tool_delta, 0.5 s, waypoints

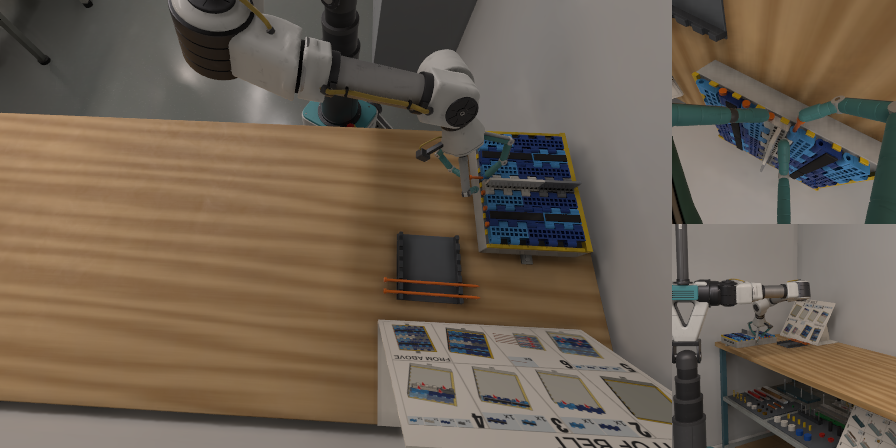R 327 642 322, 51 82 -27, 28 15 95, 39, tips 0 -26 168, 22 13 167, -23 13 168. Base. Camera 682, 0 94 34, 100 0 0

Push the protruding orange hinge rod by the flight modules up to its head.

R477506515500500500501t500500500i500500501m499500500 B500499500
